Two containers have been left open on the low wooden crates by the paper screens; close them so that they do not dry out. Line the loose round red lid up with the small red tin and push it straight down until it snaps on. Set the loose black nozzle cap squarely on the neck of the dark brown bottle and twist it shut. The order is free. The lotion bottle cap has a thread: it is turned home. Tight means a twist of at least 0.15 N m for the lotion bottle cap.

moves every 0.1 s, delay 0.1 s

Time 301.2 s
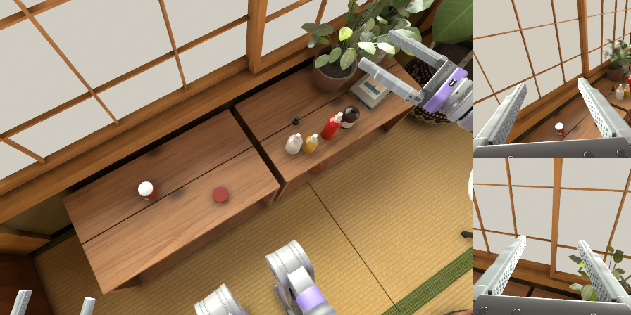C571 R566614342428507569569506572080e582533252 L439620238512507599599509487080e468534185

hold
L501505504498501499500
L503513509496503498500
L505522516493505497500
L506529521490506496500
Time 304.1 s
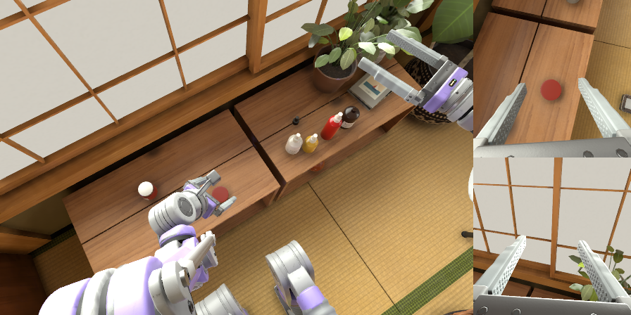C571 R566614342428507569569506572080e582533252 L494704297533585541578500437080e480567235

hold
hold
L499501500
L499509501
L498518502500500500493
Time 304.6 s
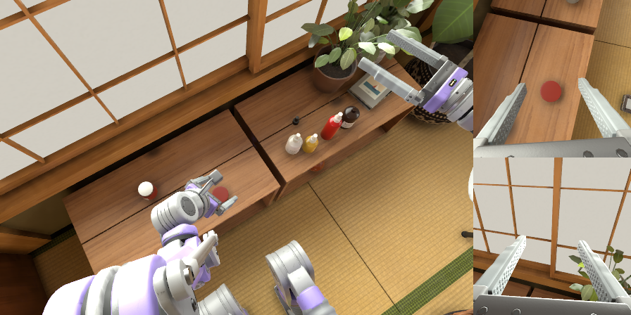C571 R566614342428507569569506572080e582533252 L494704298533585541578500437080e481567236

L497527503
L497532503500500500491
L498530503
L499524502
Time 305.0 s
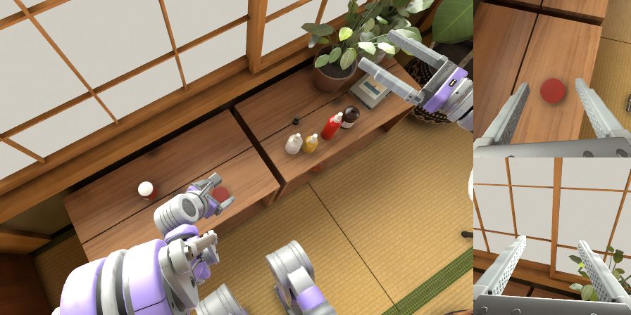C571 R566614342428507569569506572080e582533252 L493715299533585542578500437071e479577240

L500518500
L500514500
L500510500
L500507500500500500497
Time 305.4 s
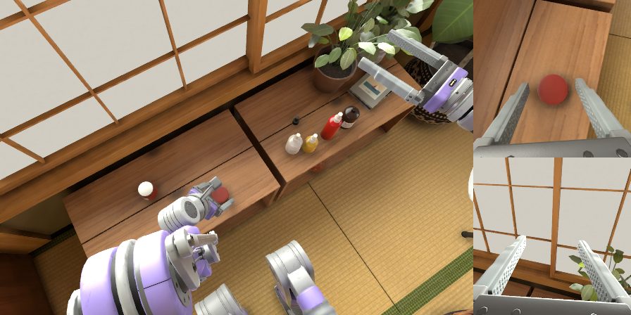C571 R566614342428507569569506572080e582533252 L493723299533585542578500437071e478586243

L500504500
hold
hold
hold
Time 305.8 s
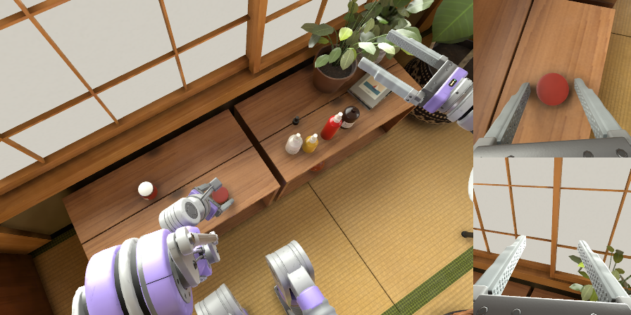C571 R566614342428507569569506572080e582533252 L493725299533585542578500437068e478588243

hold
L500500500500500500460
L500500500500500500460
L500500500500500500460
L500500500500500500490
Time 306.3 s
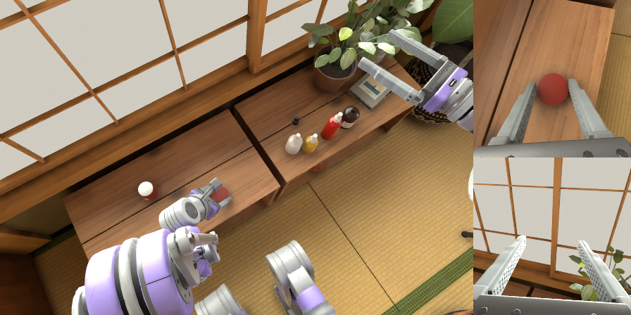C571 R566614342428507569569506572080e582533252 L493725299533585542578500437049e478588243

L499495501500500500490
L496486501500500500490
L493477502
L490471503
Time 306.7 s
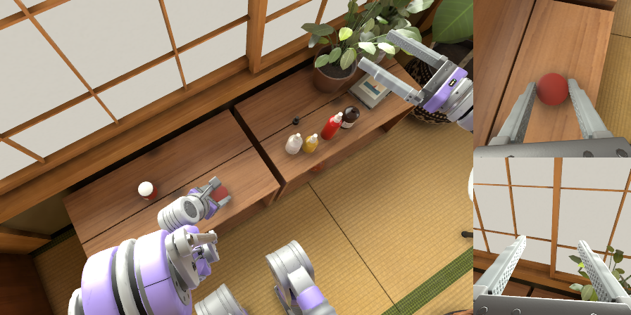C571 R566614342428507569569506572080e582533252 L492723300533585541578500437048e478585242

L482472506500498500500
L470479509500494500500
L460487512500491500500
L455494514500490500500
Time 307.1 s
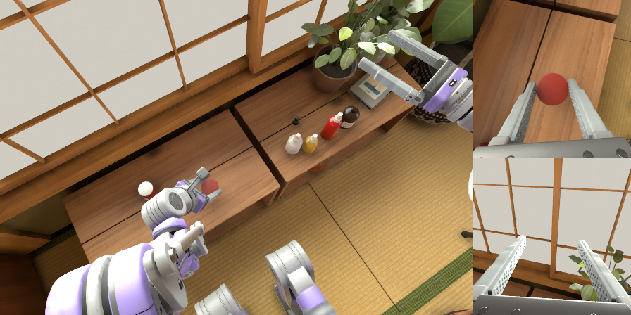C571 R566614342428507569569506572080e582533253 L484711302532585542580500440048e476575238

L453497515500489500500
L452498515501489500500
L454498514501489500500
L457498513500490500500
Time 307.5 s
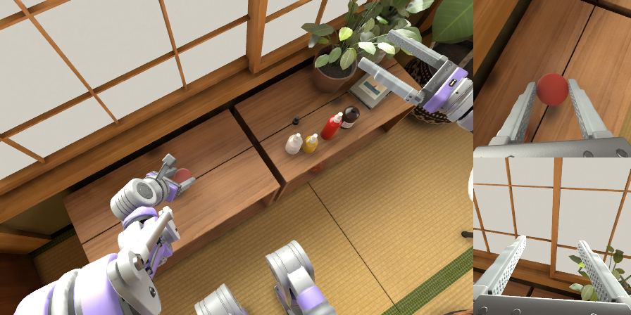C571 R566614342428507569569506572080e582533252 L464709310525585547588500453048e470576235

L463498511500492501500
L471498509500493501500
L479499506500495500500
L484499505500497500500
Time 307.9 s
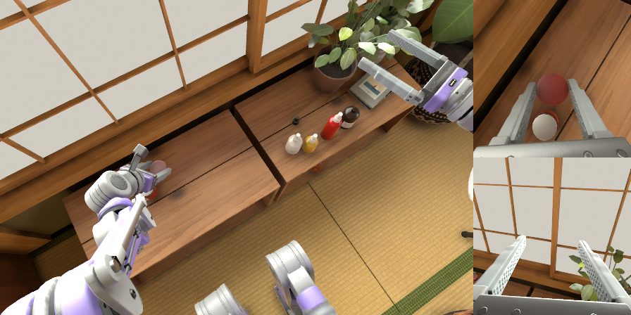C571 R566614342428507569569506572080e582533252 L447708315518585550594500466048e465578234

L490499503501498500500
hold
L500500500500499501500
hold
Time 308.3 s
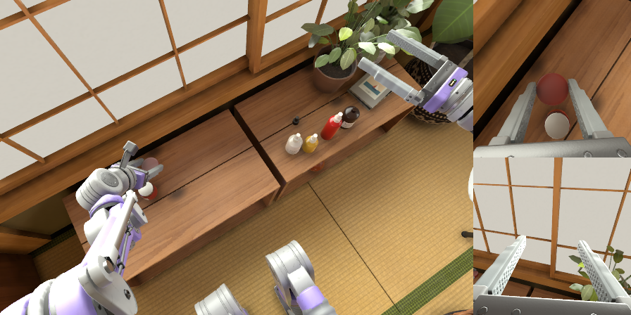C571 R566614342428507569569506572080e582533252 L444708317517585551595500468048e465579233

L500500500
L498501495
L496501485
L494501478
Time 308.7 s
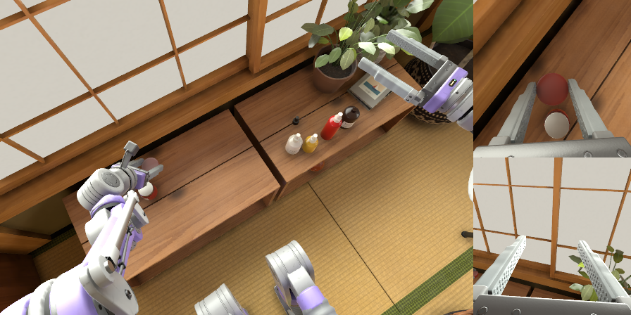C571 R566614342428507569569506572080e582533252 L444708316516585550595500469048e465579233

L494501476
L495501479
L496501483
L496502487
